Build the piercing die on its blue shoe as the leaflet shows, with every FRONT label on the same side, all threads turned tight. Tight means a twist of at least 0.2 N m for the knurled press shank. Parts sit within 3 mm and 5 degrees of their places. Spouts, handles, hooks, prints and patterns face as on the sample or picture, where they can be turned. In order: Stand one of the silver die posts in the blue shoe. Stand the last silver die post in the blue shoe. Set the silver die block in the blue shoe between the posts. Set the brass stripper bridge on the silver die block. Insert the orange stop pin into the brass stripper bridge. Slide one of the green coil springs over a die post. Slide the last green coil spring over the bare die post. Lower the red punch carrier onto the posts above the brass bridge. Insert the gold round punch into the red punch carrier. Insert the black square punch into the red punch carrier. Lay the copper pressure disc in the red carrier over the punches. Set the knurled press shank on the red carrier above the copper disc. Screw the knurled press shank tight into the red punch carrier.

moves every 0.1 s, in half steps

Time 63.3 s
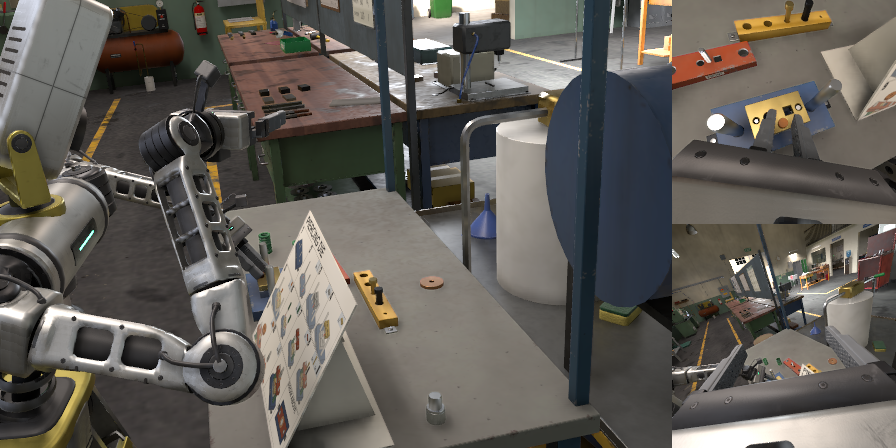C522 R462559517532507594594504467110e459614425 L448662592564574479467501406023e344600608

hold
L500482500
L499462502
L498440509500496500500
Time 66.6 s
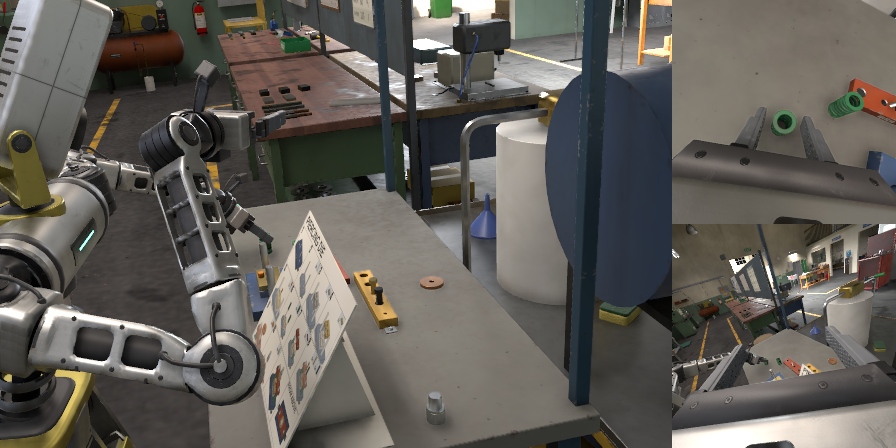C522 R462559517532507594594505467110e459614425 L443668658561574530544499410049e351600611

L500500500502500501460
L500500500502500501460
L501500498500500500463
hold
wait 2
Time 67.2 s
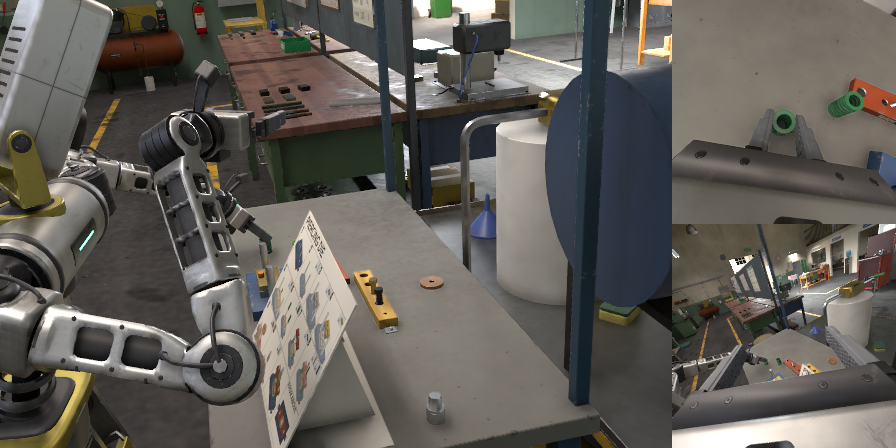C522 R462559517532507594594505467110e459614425 L443668658560574530544500410029e351600611

L500480497
L502460488500502500500
L505448463500508500500e476500488
L508442434500510500500e466502482
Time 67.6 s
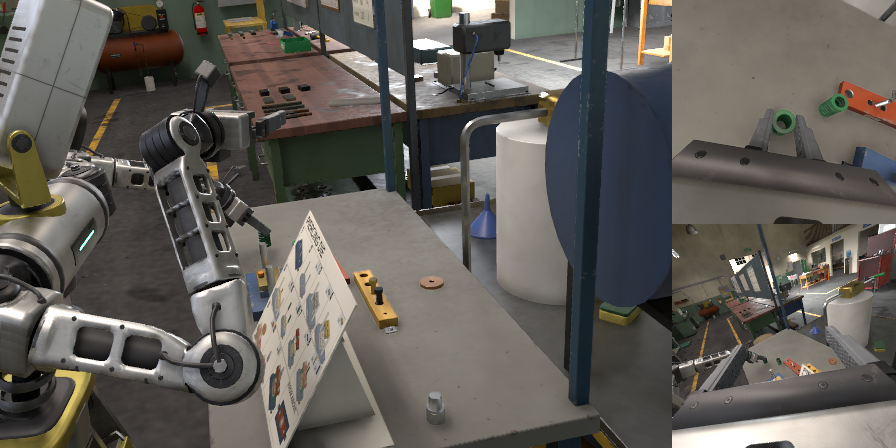C522 R462559517532507594594505467110e459614425 L444661654561574528542500409029e347600610

L511440416501512498500e470498483
L512444409500514500500e471496484
L512446406498516499500e477496487
L511446408498516499500e483498489
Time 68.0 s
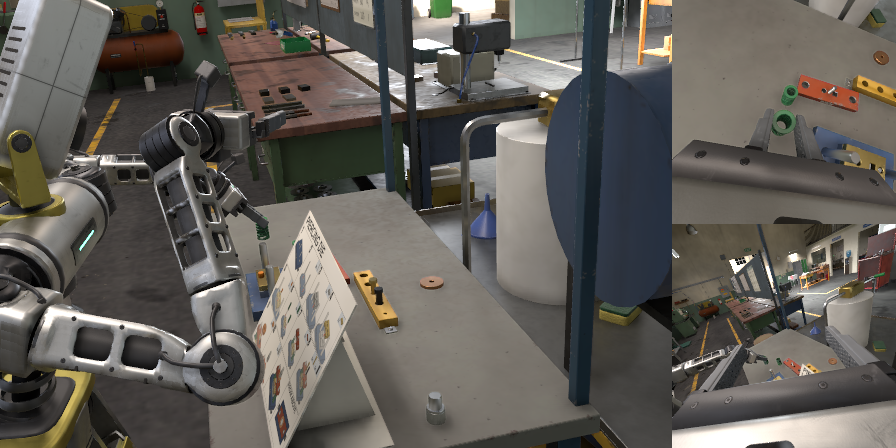C522 R462559517532507594594505467110e459614425 L446648635564574522533500406029e341599606

L512446406500514500500e489496494
L512448406500514500500e497498497
L510458415499514502500
L508470429500512500500
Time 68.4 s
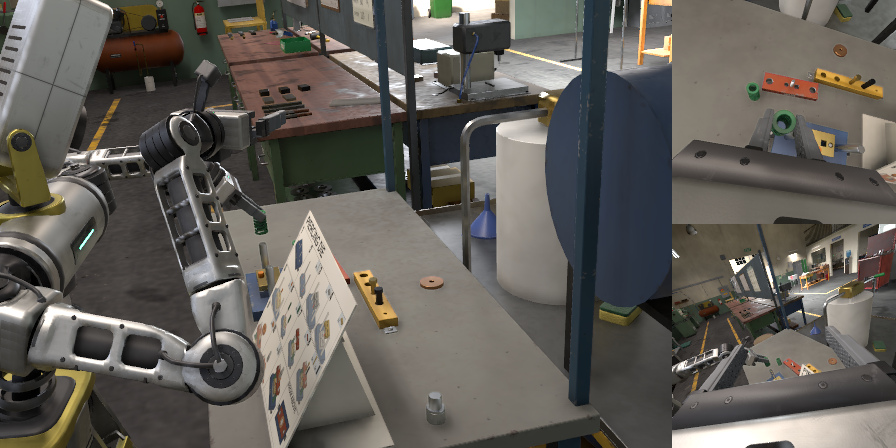C522 R462559517532507594594505467110e459614425 L448637615565574516523500403029e340599605

L505500455500508500500
L502522481
L501520496
hold
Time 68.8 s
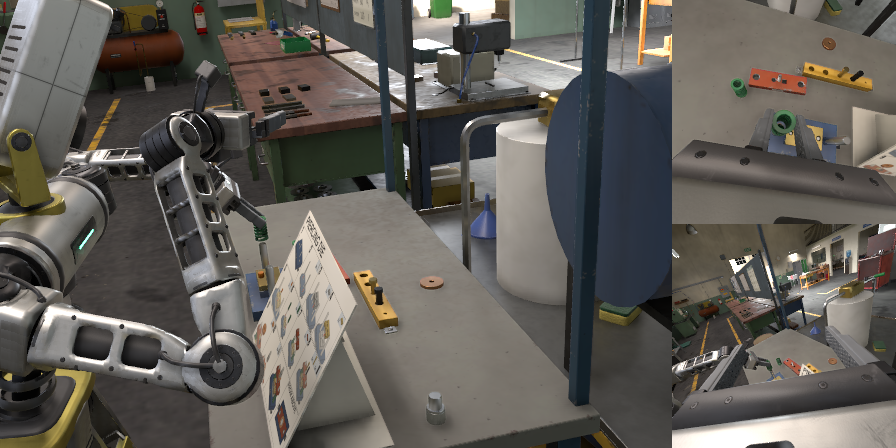C522 R462559517532507594594505467110e459614425 L449639609566574513519500402029e340598606

hold
hold
L500506500
L500514497
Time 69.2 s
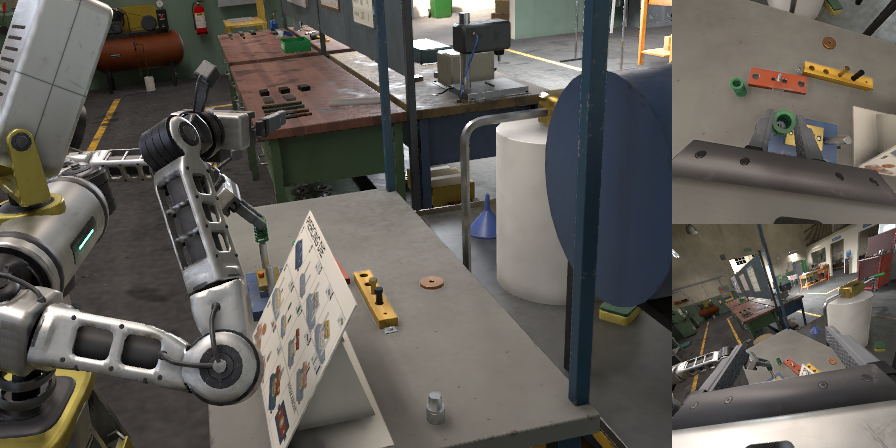C522 R462559517532507594594504467110e459614425 L449640609566574513519501402029e340598606

L500516497
L500514500
L500520500
L500528500e500510500
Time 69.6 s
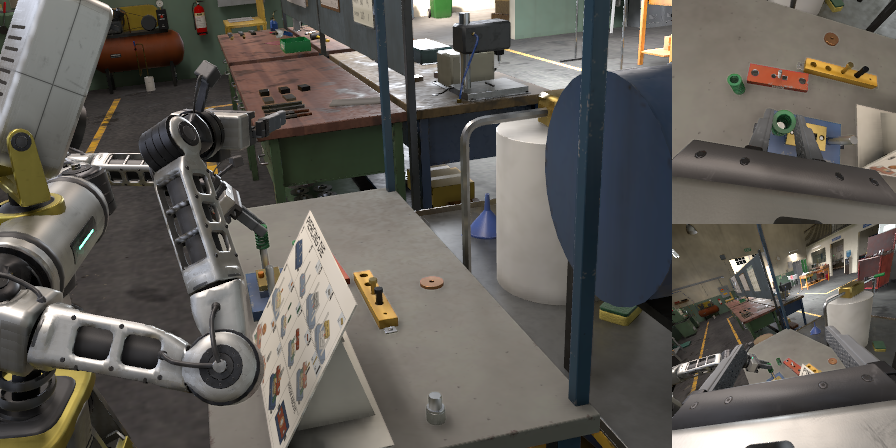C522 R462559517532507594594504467110e459614425 L449644609566574513519500402029e341598606

L500534500e502508501
L499536502e502504501
L499538502
L502538501
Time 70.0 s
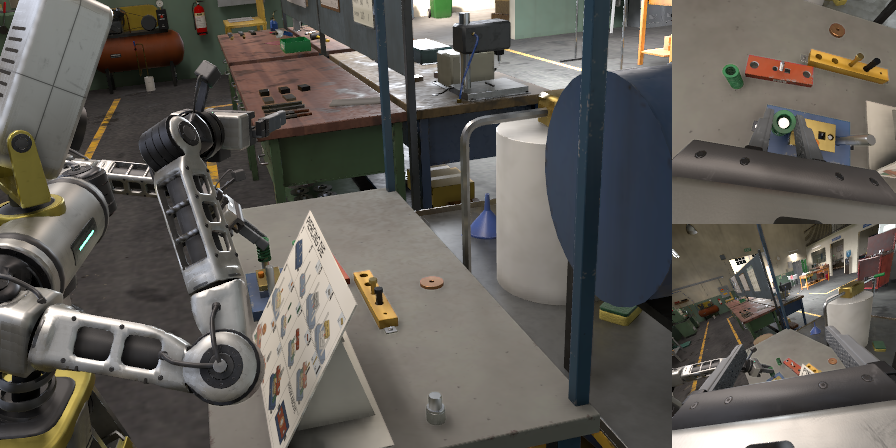C522 R462559517532507594594505467110e459614425 L449653609566574513519500402029e341599606

L500538500
L500536500
L500530500
L500524500
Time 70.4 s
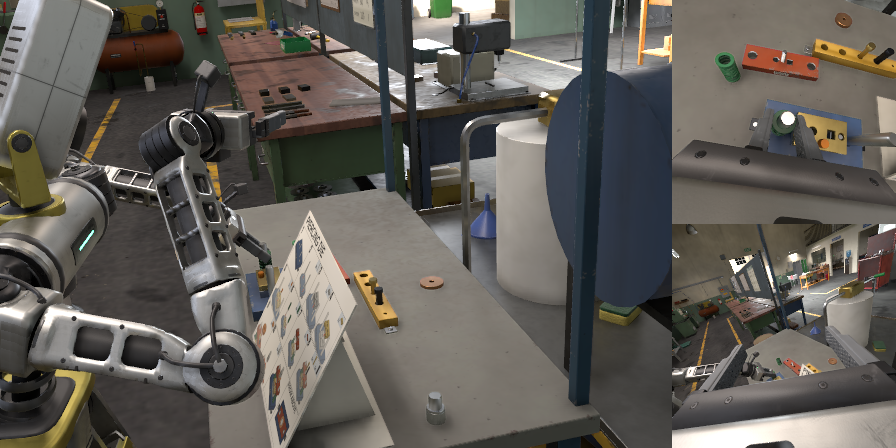C522 R462559517532507594594504467110e459614425 L449660609566574513519500402029e343600607

L500518500
L500514500
hold
hold
hold
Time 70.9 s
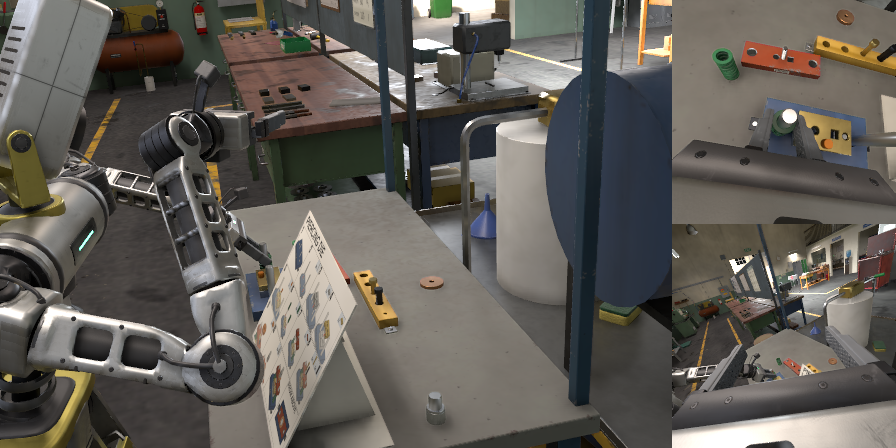C522 R462559516532507594594505467110e459614425 L449662609566574514519501402029e344601608

L500504500499500502511
hold
hold
hold
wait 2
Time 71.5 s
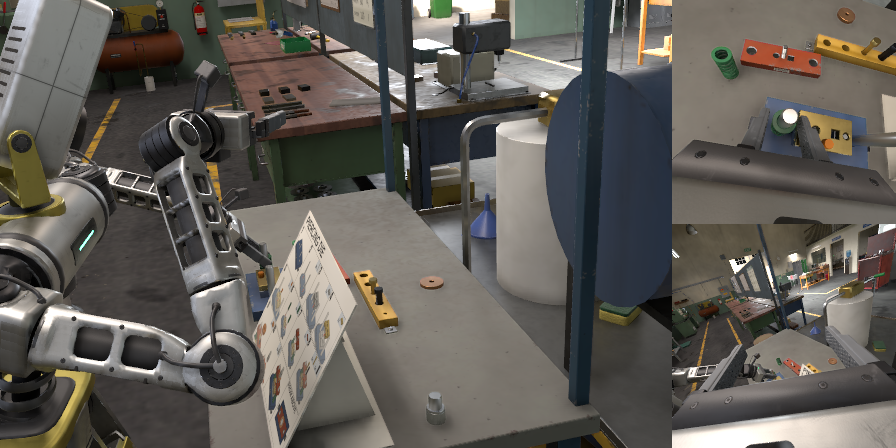C522 R462559517532507594594505467110e459614425 L449663609566574513519500402040e344601608

L500482500
L500462500
L499442502
L500428503e488492493
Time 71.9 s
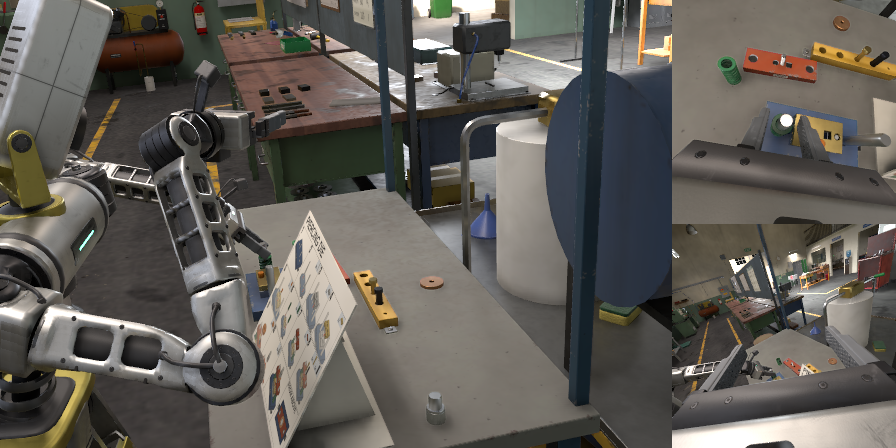C522 R462559517532507594594504467110e459614425 L449655609566574513519500402040e342599607

L509436518e496496499
L518460535500500500503e512500507
L527498556
L533530571500500500503
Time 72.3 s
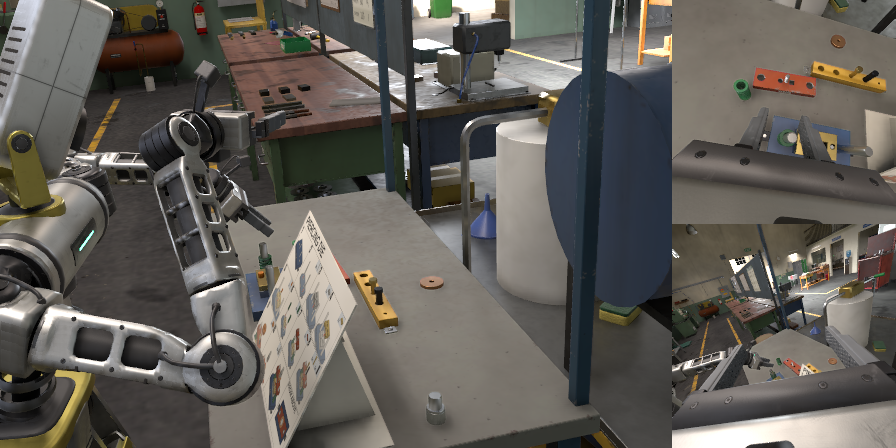C522 R462559516532507594594505467110e459614425 L452647617566574513519500402043e345598608

L535546577
L535548577500500500500
L531544572
L528538564500500500503
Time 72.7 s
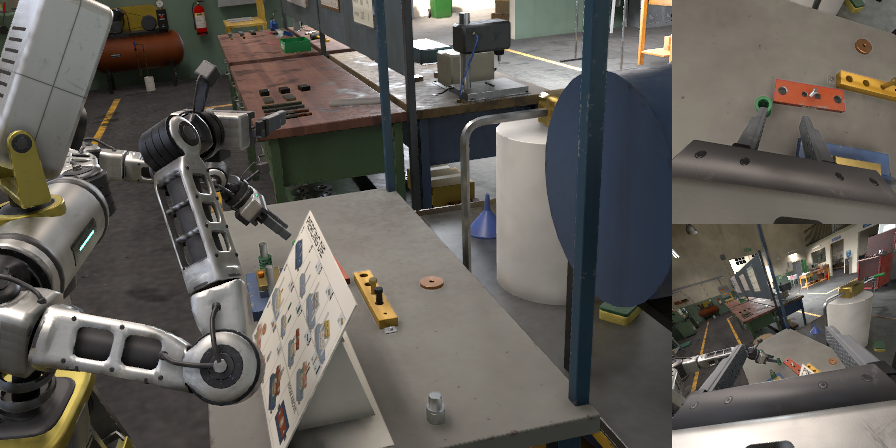C522 R462559517532507594594505467110e459614425 L460656633566575512519500402046e355597613

L522530549
L513520531
L505510517
hold
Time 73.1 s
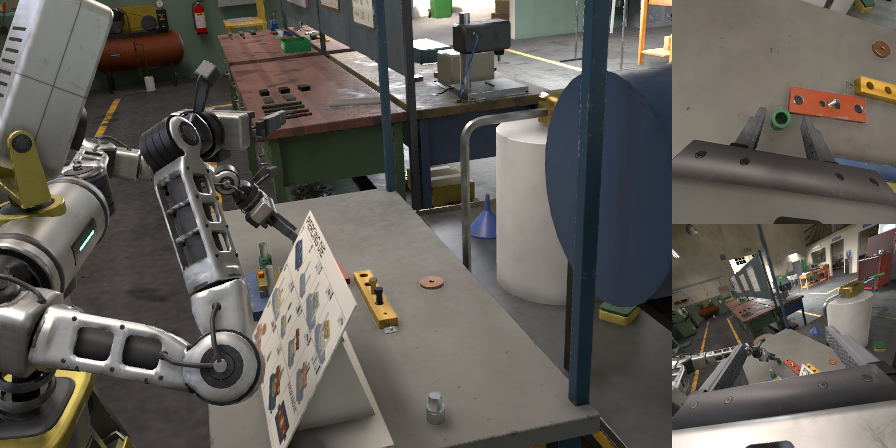C522 R462559517532507594594504467110e459614425 L463661641565575512519500402049e362597615

hold
hold
hold
L507514501
L516530503
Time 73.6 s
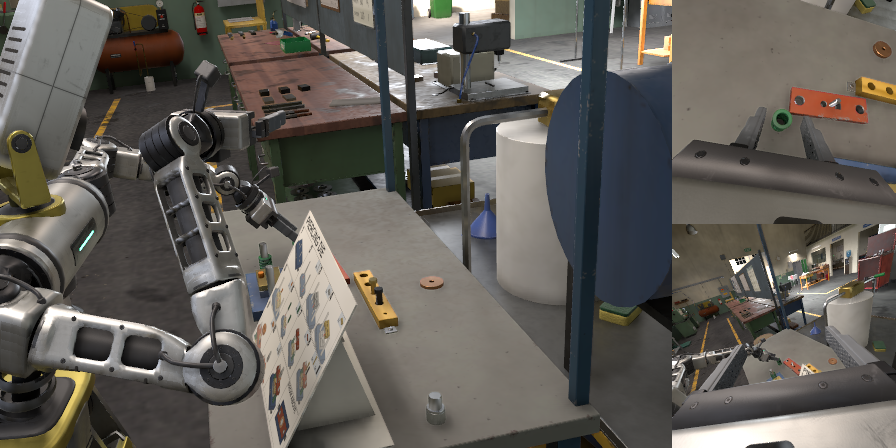C522 R462559517532507594594504467110e459614425 L464662641566574513519500402049e363597616

L513534503
L506528502
L502516501
hold
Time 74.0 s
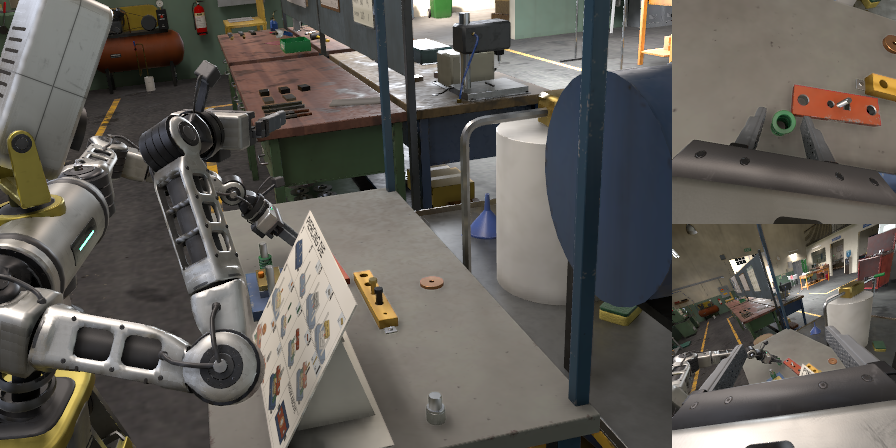C522 R462559517532507594594505467110e459614425 L466668642566574513519500402049e367597616

hold
L500500497499500502460
L500500497499500502460
L500500500500500500460
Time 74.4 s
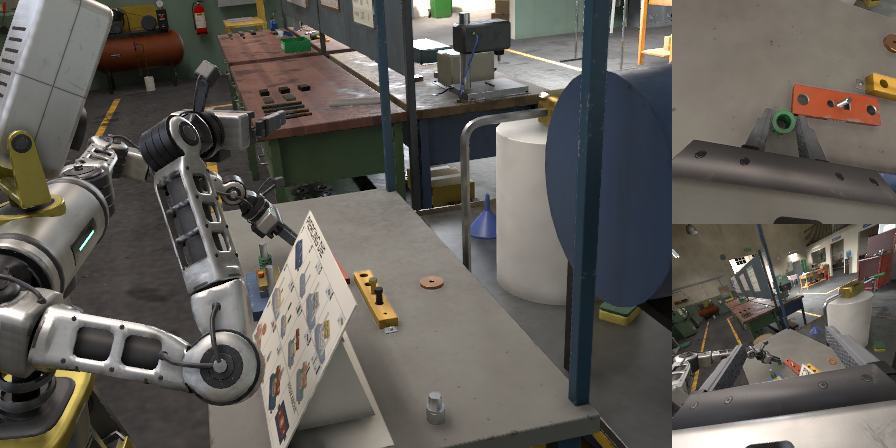C522 R462559517532507594594504467110e459614425 L466668641565575512519499402034e367597617

L500500500500500500490
L500500500500500500490
L500500500500500500490
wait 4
L501480498
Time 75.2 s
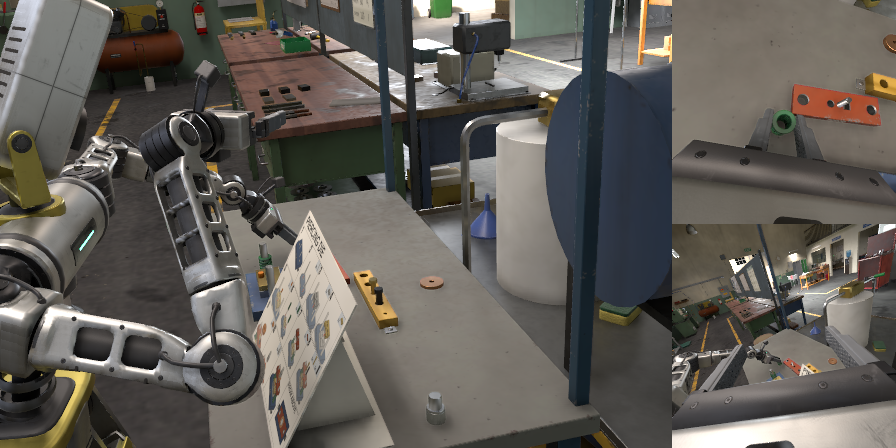C522 R462559517532507594594505467110e459614425 L466668641565575512519499402030e367597617

L499458492500502500500e477504494
L495440465500512500500e464510491
L489436437500522500500
L487442415500530500500
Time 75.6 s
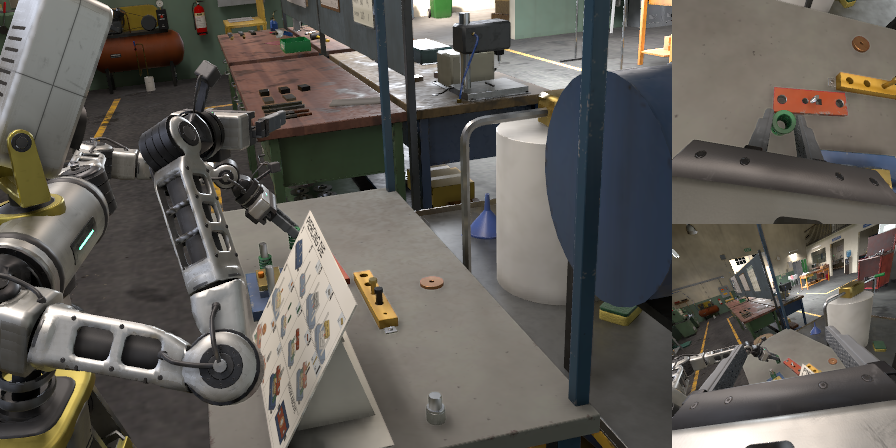C522 R462559517532507594594504467110e459614425 L464655632566575505508500400030e360598615

L487452399500536500500
L485458392500538500500
L483460391498538499500e476504491
L482460392498536499500e484512492
